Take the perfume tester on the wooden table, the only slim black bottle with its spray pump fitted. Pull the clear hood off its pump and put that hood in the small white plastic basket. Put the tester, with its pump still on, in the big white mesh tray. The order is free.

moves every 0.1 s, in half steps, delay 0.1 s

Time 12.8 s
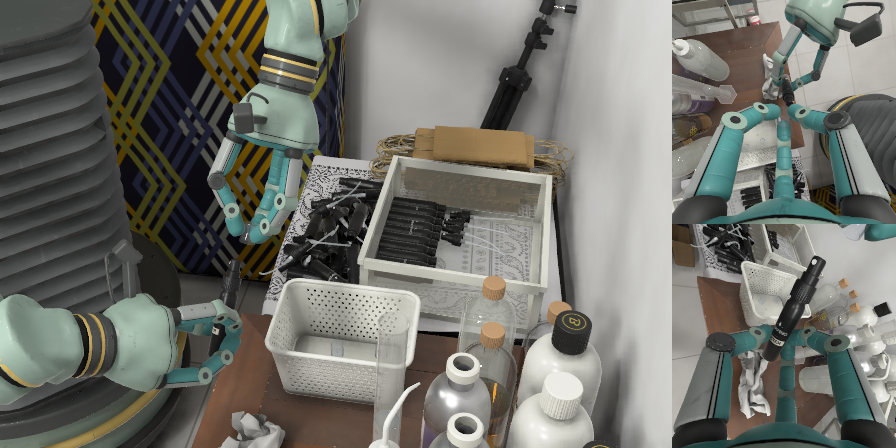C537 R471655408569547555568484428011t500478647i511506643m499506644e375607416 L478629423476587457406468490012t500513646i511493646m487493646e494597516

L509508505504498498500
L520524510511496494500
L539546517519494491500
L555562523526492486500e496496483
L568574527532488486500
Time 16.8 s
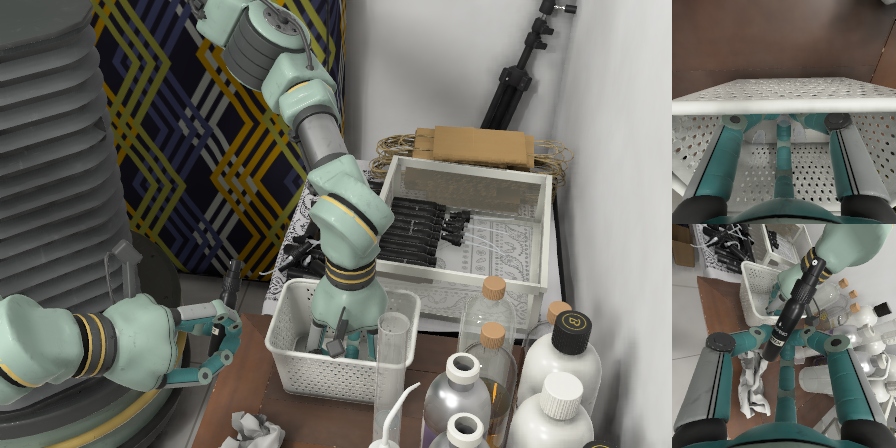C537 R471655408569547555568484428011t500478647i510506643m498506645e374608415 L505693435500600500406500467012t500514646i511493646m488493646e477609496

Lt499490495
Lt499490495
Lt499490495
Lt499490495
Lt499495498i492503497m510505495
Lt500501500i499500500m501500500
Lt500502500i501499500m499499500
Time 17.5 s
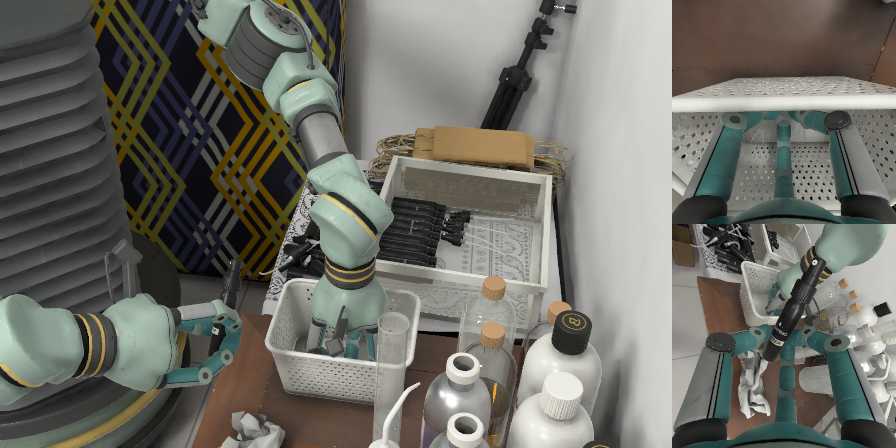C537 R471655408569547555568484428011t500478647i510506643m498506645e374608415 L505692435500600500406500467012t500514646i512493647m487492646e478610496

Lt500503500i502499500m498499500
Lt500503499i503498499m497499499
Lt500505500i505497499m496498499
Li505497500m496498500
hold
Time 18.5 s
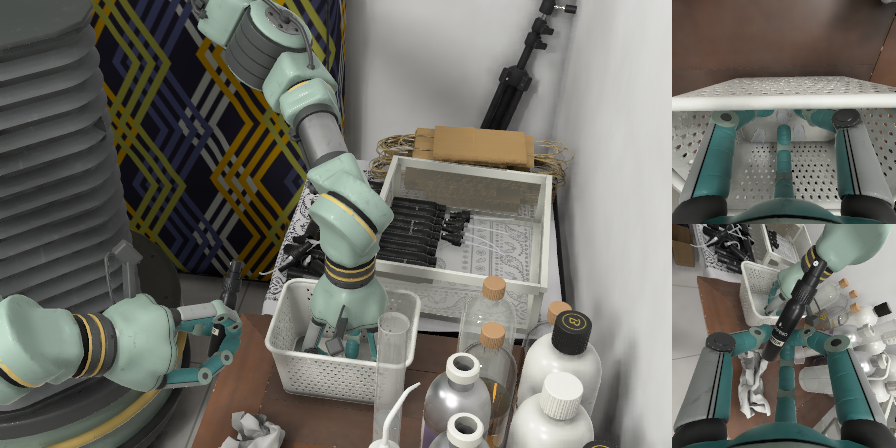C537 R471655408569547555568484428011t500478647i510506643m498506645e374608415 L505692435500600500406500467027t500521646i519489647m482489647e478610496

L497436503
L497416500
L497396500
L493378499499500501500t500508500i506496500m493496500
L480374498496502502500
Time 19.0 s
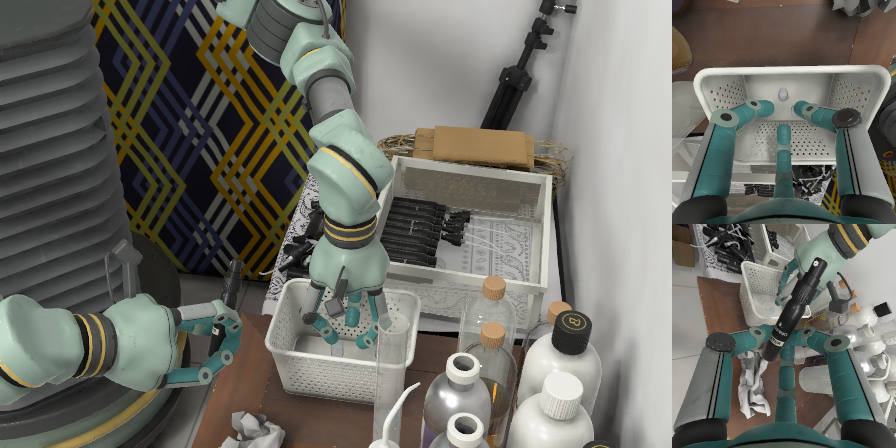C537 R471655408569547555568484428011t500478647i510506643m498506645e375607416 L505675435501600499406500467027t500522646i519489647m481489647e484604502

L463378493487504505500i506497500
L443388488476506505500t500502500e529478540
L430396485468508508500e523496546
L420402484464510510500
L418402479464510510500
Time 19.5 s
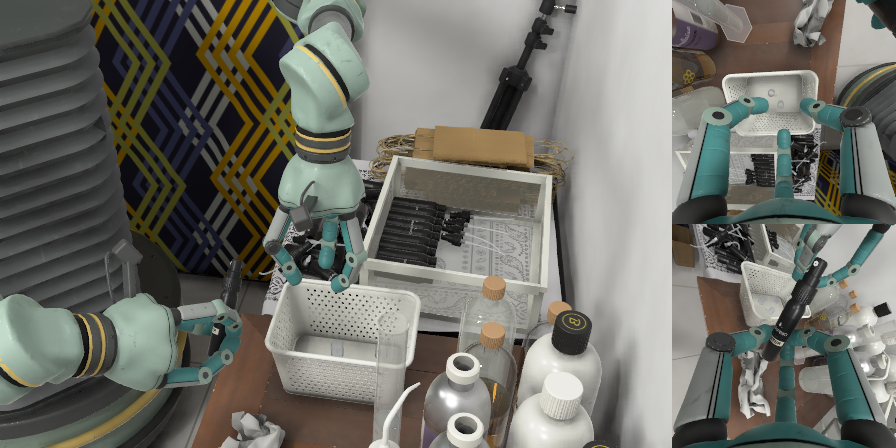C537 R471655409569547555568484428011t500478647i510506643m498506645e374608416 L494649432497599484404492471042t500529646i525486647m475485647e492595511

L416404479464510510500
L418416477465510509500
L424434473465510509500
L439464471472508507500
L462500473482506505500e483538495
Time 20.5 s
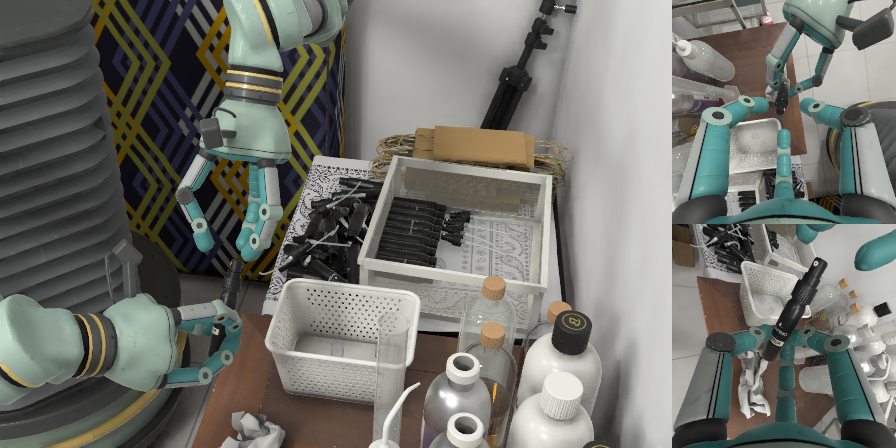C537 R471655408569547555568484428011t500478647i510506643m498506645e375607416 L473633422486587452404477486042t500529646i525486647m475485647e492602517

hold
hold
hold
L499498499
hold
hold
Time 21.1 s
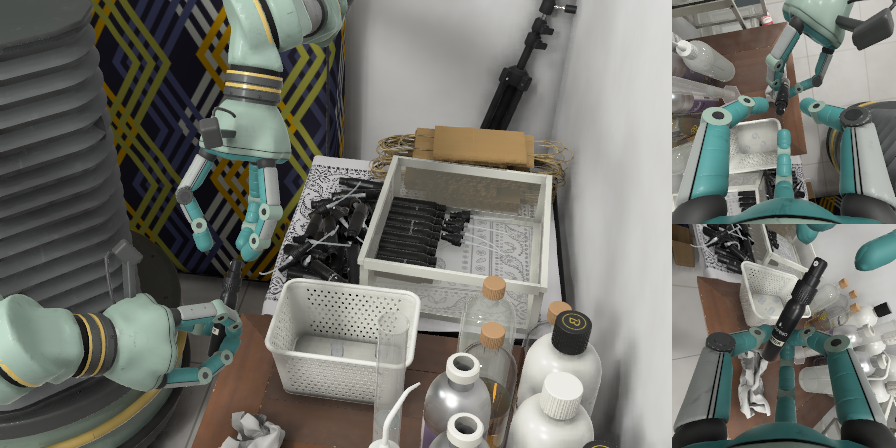C537 R471655408569547555568484428011t500478647i510506643m498506645e375607416 L473633422486587452404477486042t500529646i525486647m475485647e492602517

hold
L498508496499502504500t500496500i496502500m504502500
L498520490499504507500t500498500i496502499m503502499
L498532485498504509500t500494498i491505497m509505497
L496534483498504509500t500496500i495502500m504502500
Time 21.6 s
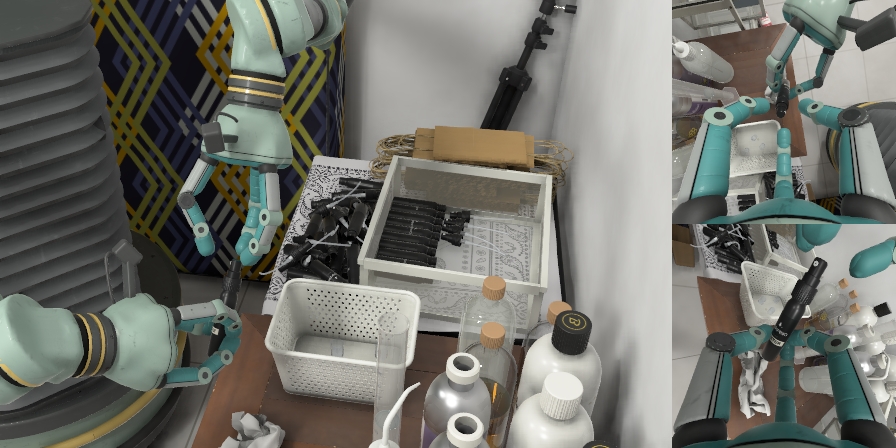C537 R471655408569547555568484428011t500478647i510506643m498506645e375607416 L473635421484586452404475487037t500527646i523487647m477486646e491603516

L496532483498504509500
L497528486496504507500t500498501i499501501m501501501
L497518492t500496501i497502501m503502501
L497506497499500501500t500496500i496502500
Lt500495500i496502500m504502500
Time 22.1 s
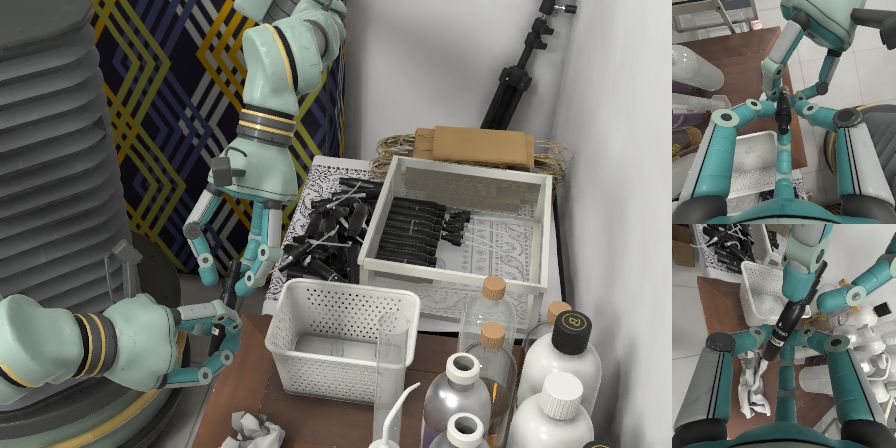C537 R471655408569547555568484428011t500478647i510506643m498506645e375607416 L473642418477584451405469490026t500522646i518490646m481489646e489608515

Lt500495500i495503500m505503500
Lt500495500i496503500
Lt500495500i499500500m504503500
Lt500497499i495503498m504502498
Lt500493496i489506494m511506494
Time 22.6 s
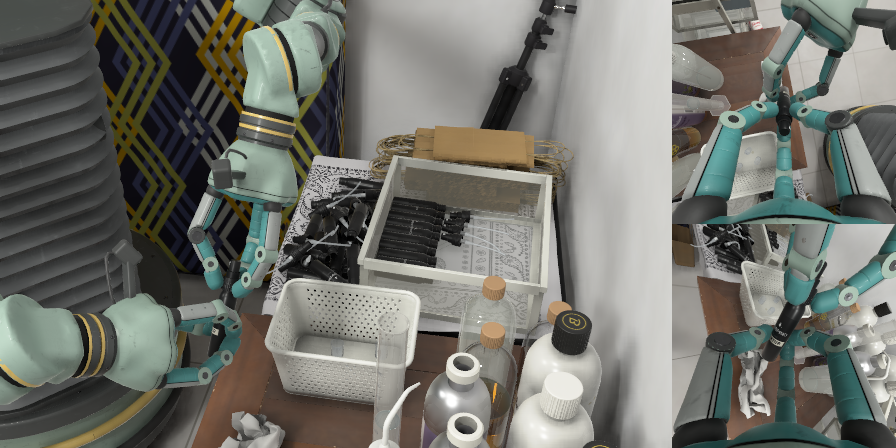C537 R471655408569547555568484428011t500478647i510506643m498506645e375607416 L473642417477584451406469490017t500516647i514492648m485491648e489608515

Lt500489493i483510489m516509489
Lt500487493i483510489m517510490
Lm515509491
Rt500511495i494496497m507492495 Li484509491
Rt500504498i498499499m502497498
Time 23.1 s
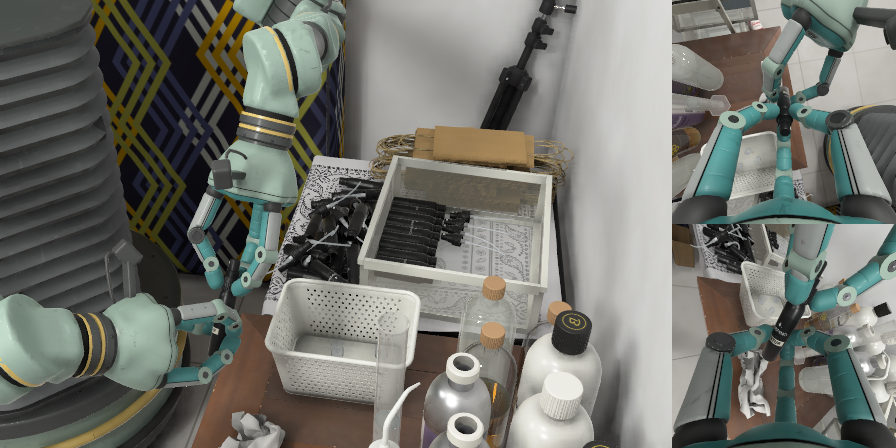C537 R471655408569547555568484428011t500478647i510506643m498506645e375607416 L473642417477584451406469490014t500515646i512493646m487492646e489608515

Rt500499500i501500500m499500500 Li485509491
Rt500498500i502501500m498501500
Rt500497500i503501500m497501500
Rt500497500i504502500m496502500
Rt500488500i513507502m478509501
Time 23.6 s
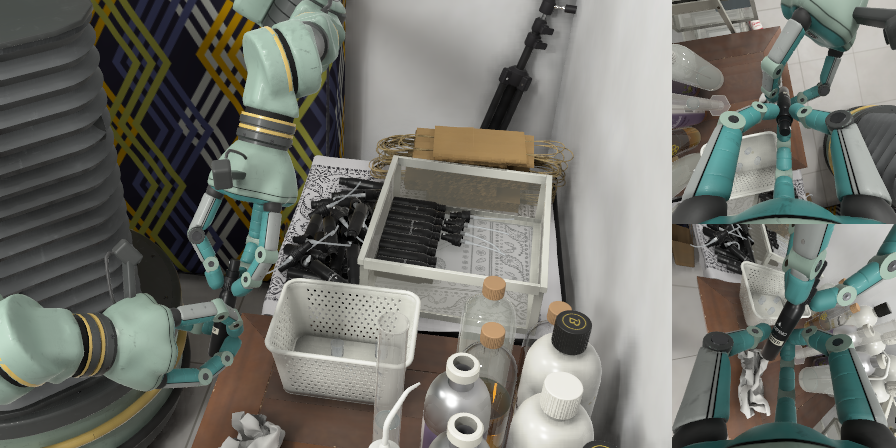C537 R471655408569547555568484428016t500474647i512507643m497507645e375607416 L473642418477584451406469490014t500515646i512493646m487492646e489608515

Rt500490500i513508503m477510501
Rt500494500i512507503m480508501
Rt500501500
Ri504502501 L500496503
Rm498500500 L511490515
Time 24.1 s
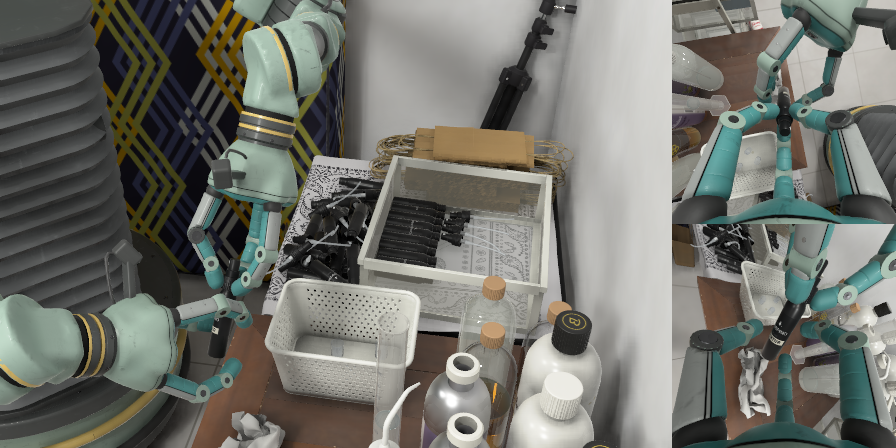C537 R471655408569547555568484428048t500465647i526515646m474517646e375607416 L473642418477584451406469490014t500515646i512493646m487492646e489608515

L527482533
L552480556503496500500
L572482572508492500500e526478554
L590490583515488498500e526474557
L596496585520486496500
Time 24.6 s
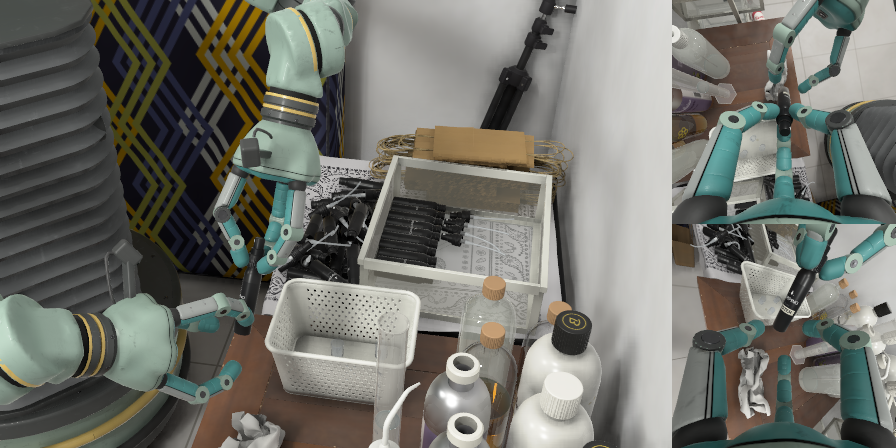C537 R471655408569547555568484428050t500467647i528516647m472517646e375607416 L481640426479585452406469487014t500515646i512493646m487492646e493605523

L598500585521484495500
L598500585521482495500
L601502585521480495500i485510491
L601502585521482495500
L600502584522482496500
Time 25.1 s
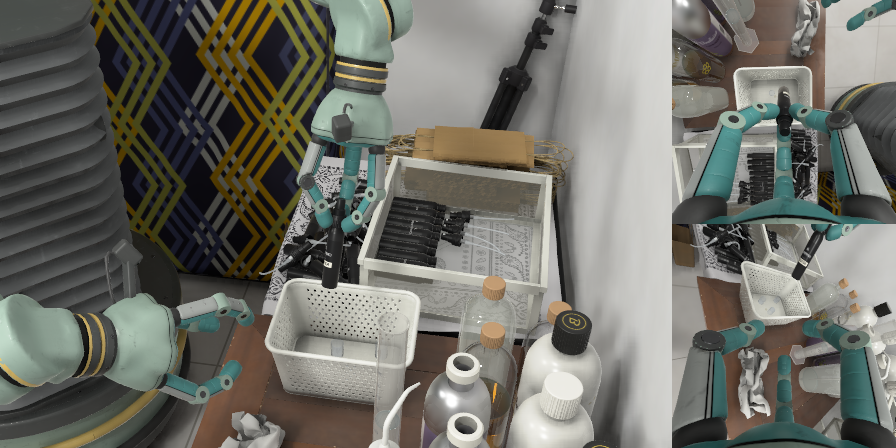C537 R471655408569547555568484428050t500467647i528516647m472517646e375607416 L504640446487592464408475471014t500515646i513493646m487492646e498597535

L600502584522482496500e509472519
L600502584521482495500
L598502585521482495500
L601502585521482495500
L598506582521482495500
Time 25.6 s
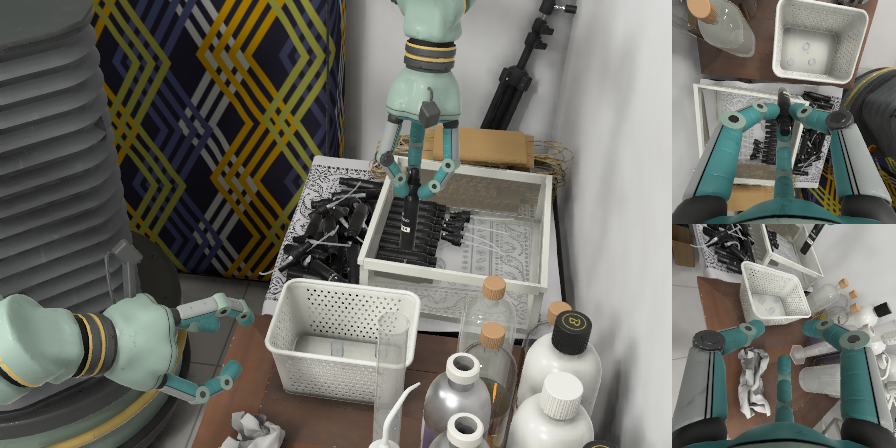C537 R471655408569547555568484428050t500467647i528516647m472517646e374608416 L527642465494597478412484455014t500515646i513493646m487492646e501590542

L589522574521482495500
L573542562521484495500m514510492
L546570539517486496500
L519590518513490495500
L502604504510490495500
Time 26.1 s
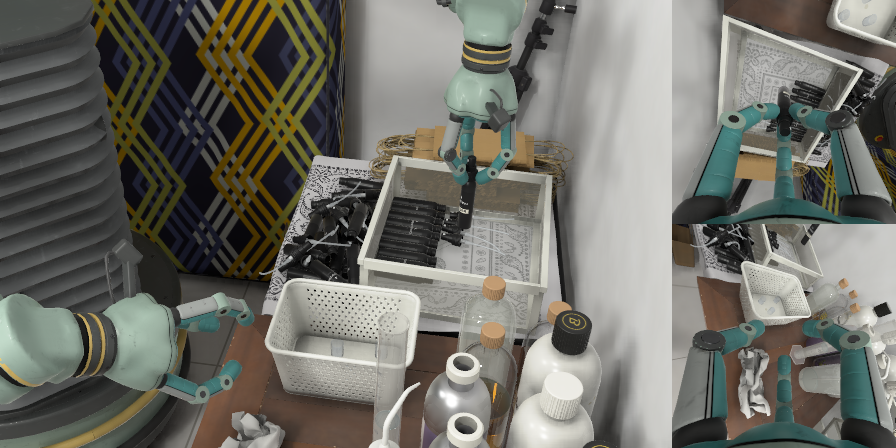C537 R471655408569547555568484428050t500467647i528516647m472517646e374608416 L547649481498600493419494442014t500515646i513493646m487493646e501587538

L497602500508492497500
L497584500507494498500
L497564500506496497500
L497544500
L497530500
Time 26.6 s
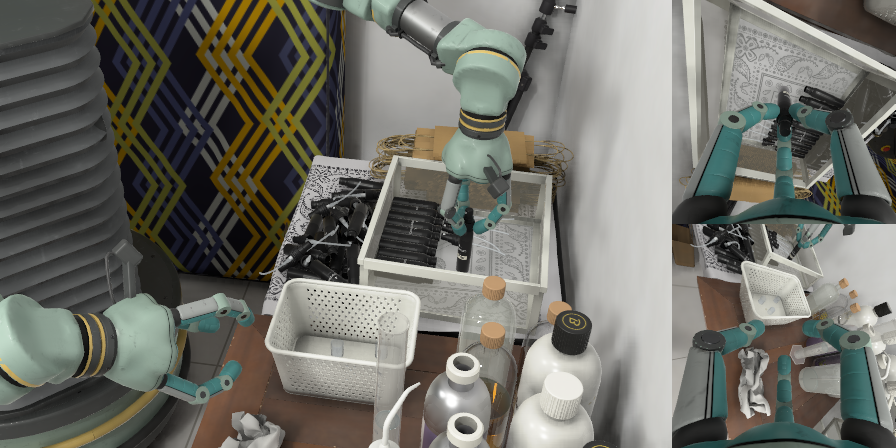C537 R471655408569547555568484428050t500467647i528516647m472517646e374608416 L547671482499600499422499437014t500515646i513493646m486493646e498596530

L497516500500500500500
hold
hold
L496494502
hold
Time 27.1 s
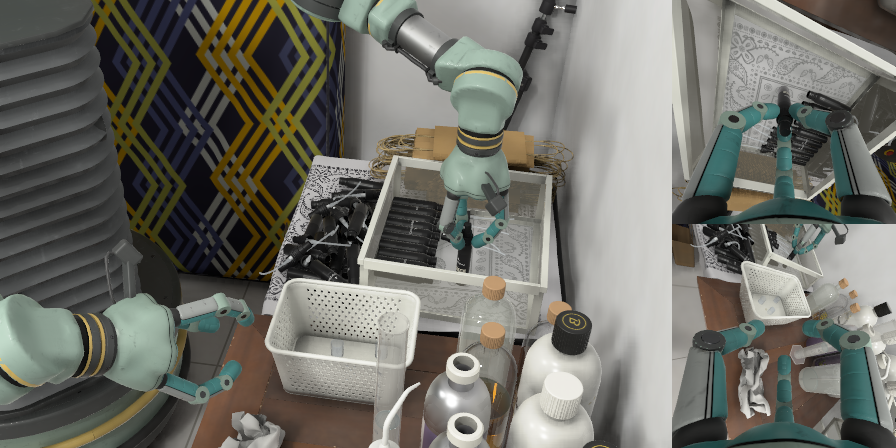C537 R471655408569547555568484428050t500467647i528516647m472517646e374608416 L547676481500600500422500437014t500515646i513493646m486493646e496599527

hold
hold
hold
L497498500
Lt500490495i489508494m511507494
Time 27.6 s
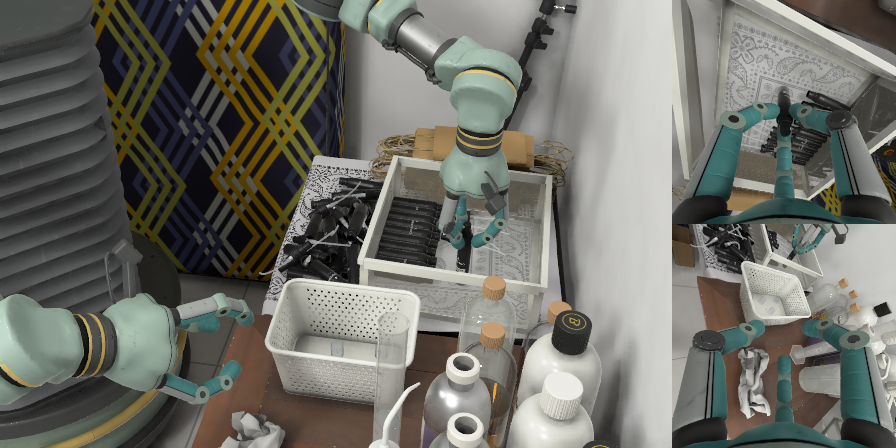C537 R471655408569547555568484428050t500467647i528516647m472517646e374608416 L547676482500600500422500437014t500515646i513493646m486493646e496599528

L497498500t500497498i496503498m504502498
Lt500501500i501500500m499500500
Lt500502500i502499500m498499500
Lt500503500i503498500m497498500
Lt500504500i503498500m497498500
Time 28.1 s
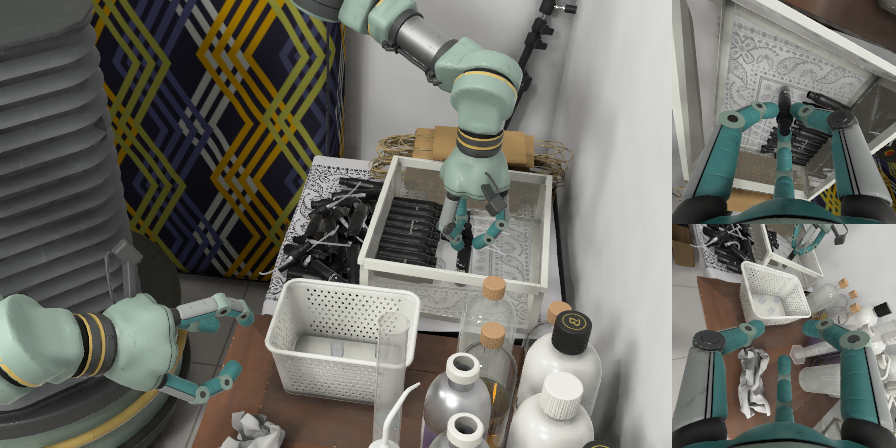C537 R471655408569547555568484428050t500467647i528516647m472517646e374608416 L547676482500600500422500437018t500517646i514492647m485492647e496599527

Lt500508500i508495500m493496500
hold
Li505497500
hold
L496494502t500503500i503498500m497498500
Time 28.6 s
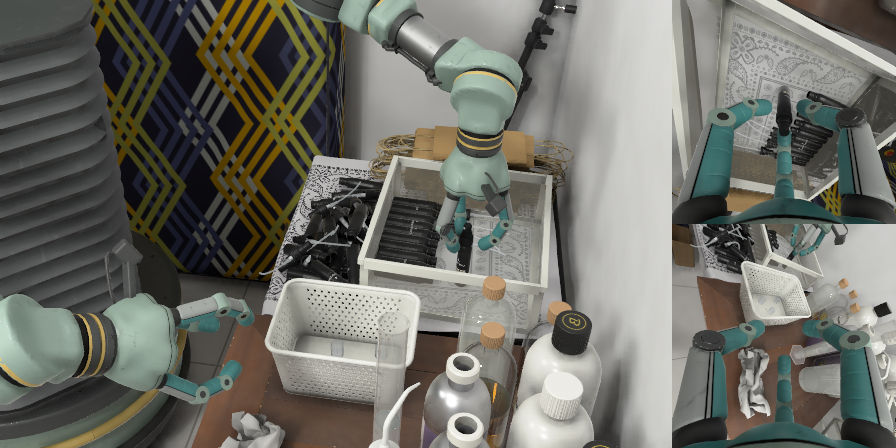C537 R471655408569547555568484428050t500467647i528516647m472517646e374608416 L547676481500600500422500437034t500526646i522488647m478488647e496599527

L496480502t500503500i503498500m497498500
L496462502
L497444503e508484512
L496432502
L494416503
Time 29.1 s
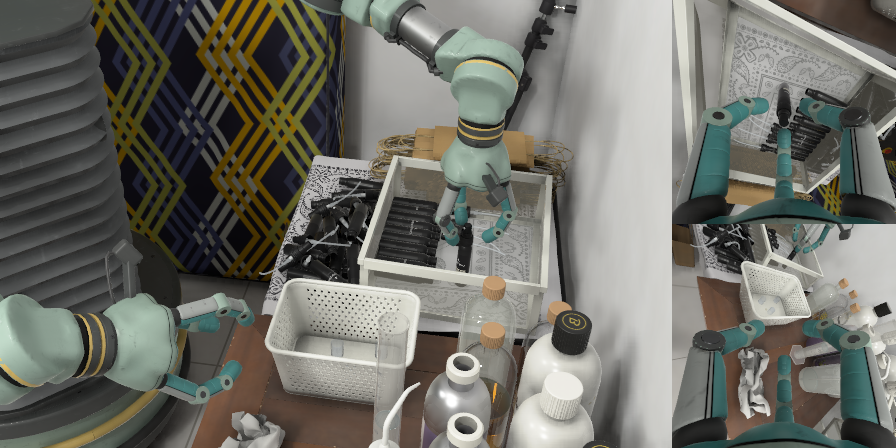C537 R471655408569547555568484428050t500467647i528516647m472517646e374608416 L547671481500600500422500437041t500529646i525486647m475486647e497597530

L489400503
L476394511
L462400517
L461420519
L470444515
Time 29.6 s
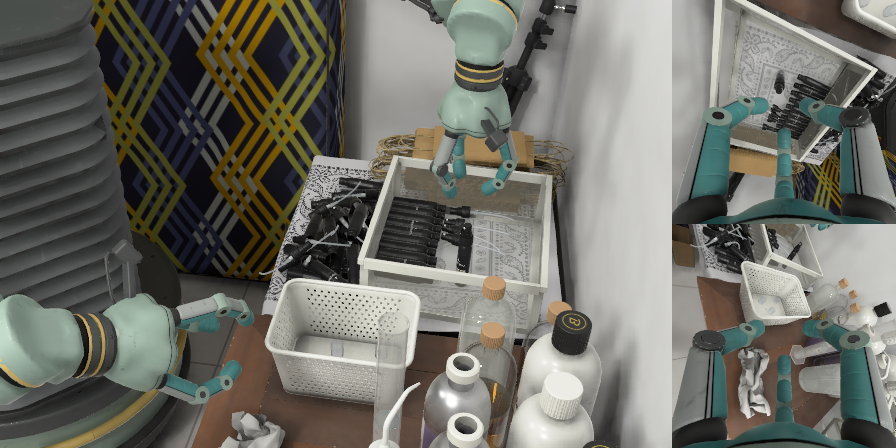C537 R471655408569547555568484428050t500467647i528516647m472517646e375607416 L544651483501600500423500437042t500529646i525486647m475486647e501588540

L482468508
hold
hold
hold
hold
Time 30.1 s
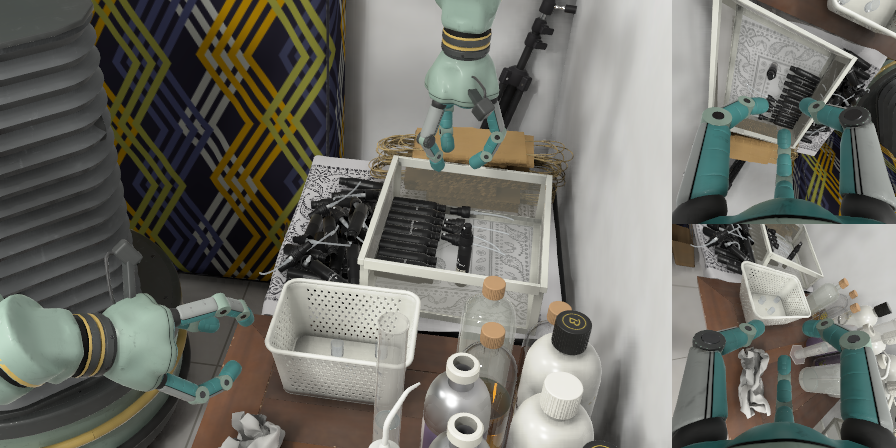C537 R471655408569547555568484428050t500467647i528516647m472517646e375607416 L540644485500600500422500437042t500529646i525486647m475486647e502584545

hold
hold
hold
hold
hold
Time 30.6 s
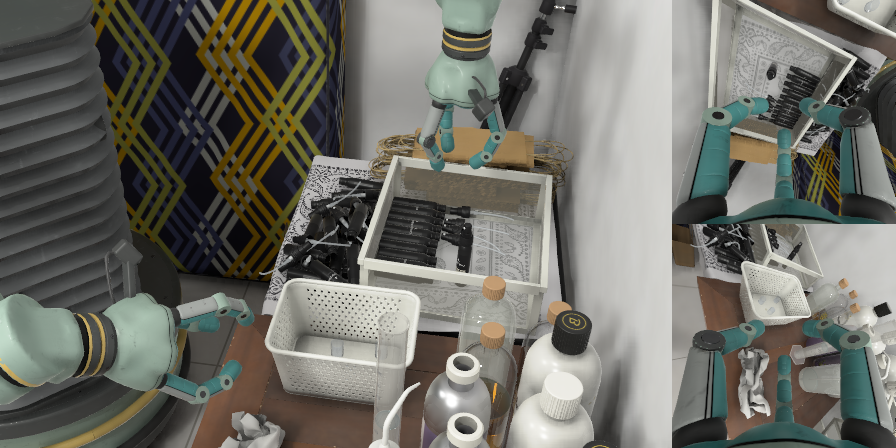C537 R471655408569547555568484428050t500467647i528516647m472517646e375607416 L540644485500600500423500437042t500529646i525486647m475486647e502584544

hold
hold
hold
hold
hold
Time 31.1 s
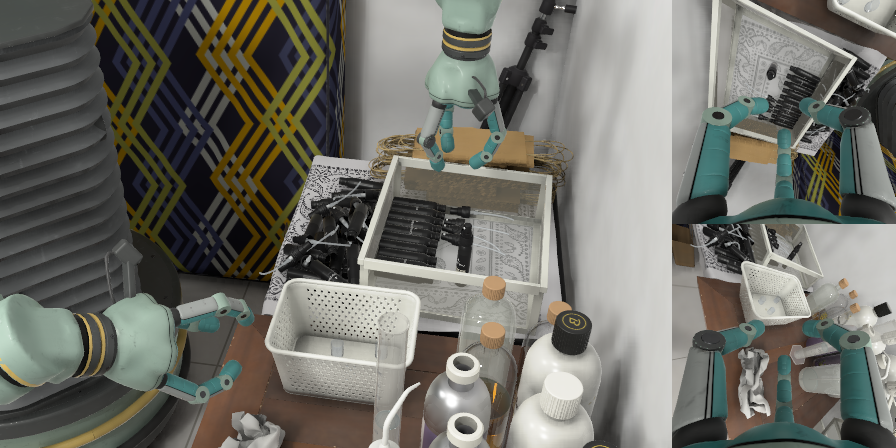C537 R471655408569547555568484428050t500467647i528516647m472517646e375607416 L540644485500600500423500437042t500529646i525486647m475486647e502584544

done
